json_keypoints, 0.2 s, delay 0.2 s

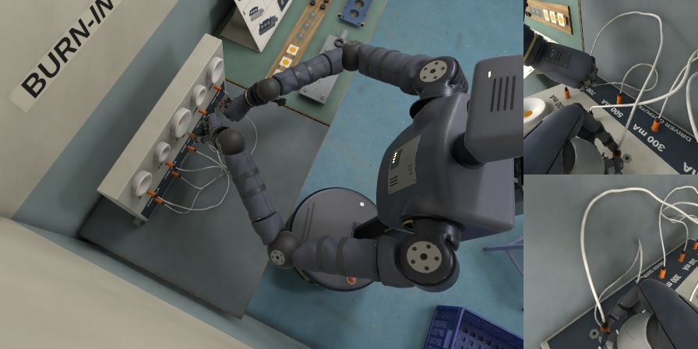R 643 -225 78, 71 -47 -52, 17 83 -53, 0, tips 14 36 125, 16 58 127, 7 45 65, -10 42 58, -21 41 53. L 681 -37 171, 83 10 -55, 18 88 44, 0, tips 15 -36 125, 16 -57 126, 7 -45 64, -10 -43 57, -22 -42 52. Base. Camera 429 367 1105, 2 -34 -94, -97 -24 6
{"right": {"points": [558.2, -167.7, 140.6, 641.7, -233.0, 83.5, 645.1, -216.0, 72.7], "thumb": [14.4, 36.1, 124.6], "index": [15.6, 58.2, 126.6], "middle": [6.8, 44.7, 64.8], "ring": [-9.8, 42.2, 58.0], "little": [-21.2, 41.4, 52.7]}, "left": {"points": [581.8, -49.0, 237.0, 682.8, -27.6, 175.0, 679.1, -45.7, 166.1], "thumb": [14.6, -35.6, 124.8], "index": [15.9, -57.4, 126.1], "middle": [6.6, -44.7, 63.9], "ring": [-10.0, -42.7, 56.6], "little": [-22.0, -41.5, 51.5]}, "base": [0.0, 0.0, 0.000]}

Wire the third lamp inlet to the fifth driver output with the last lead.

{"right": {"points": [548.3, -177.1, 140.5, 631.8, -242.3, 83.2, 635.1, -225.7, 72.6], "thumb": [15.3, 44.0, 122.5], "index": [16.7, 49.8, 124.3], "middle": [5.9, 44.7, 65.7], "ring": [-9.9, 42.2, 58.2], "little": [-20.9, 41.5, 53.1]}, "left": {"points": [582.0, -48.9, 236.7, 683.0, -27.5, 174.8, 679.3, -45.6, 165.9], "thumb": [16.0, -44.4, 122.5], "index": [17.1, -49.2, 123.3], "middle": [6.6, -44.7, 65.1], "ring": [-10.0, -41.7, 58.6], "little": [-21.0, -40.6, 52.5]}}
